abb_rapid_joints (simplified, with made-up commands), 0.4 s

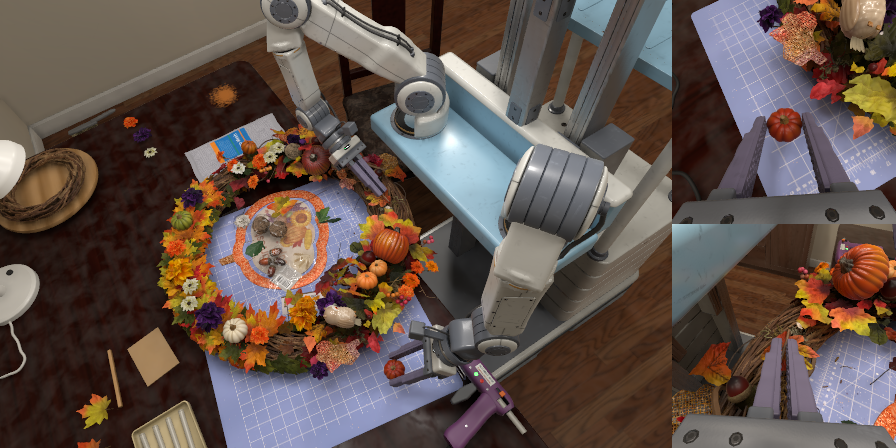R joints 37 43 144 42 53 -5, 430 -134 86, -20 82 -53, 97 24 0, 5. L joints 30 32 144 115 38 2, 641 237 75, 56 -32 -76, -55 -84 -4, 41. Torso joints 651. Camera 781 459 987, -20 -52 -83, -85 51 -12
T_ROB_R: MoveAbsJ [36.7,42.7,144.1,42.4,52.9,-5.2], v10, fine, tool0;
T_ROB_R: g_MoveTo 5.1;
T_ROB_L: MoveAbsJ [30.1,32.3,143.8,115.4,38.3,1.6], v10, fine, tool0;
T_ROB_L: g_MoveTo 40.8;
Set_torso [650.5];

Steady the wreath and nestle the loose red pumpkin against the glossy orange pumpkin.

T_ROB_R: MoveAbsJ [36.3,42.9,144.1,42.7,52.5,-5.4], v10, fine, tool0;
T_ROB_R: g_MoveTo 4.9;
T_ROB_L: MoveAbsJ [4.3,7.6,144.4,121.6,3.9,29.3], v300, fine, tool0;
T_ROB_L: g_MoveTo 36.4;
